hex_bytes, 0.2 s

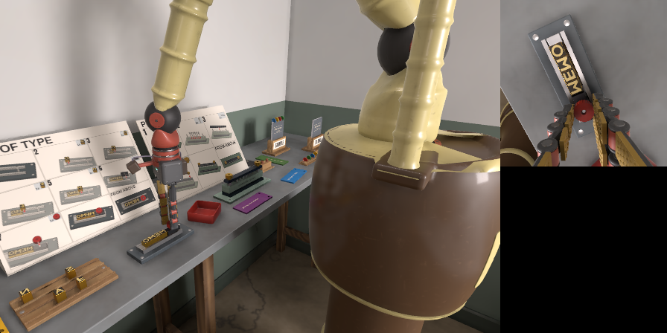R -204 423 689, -1 100 0, -53 -1 85, 23. Base. Camera 1332, 1 36 93, 100 -2 0

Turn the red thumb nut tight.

8008008007E77FCBD7BF0800800800
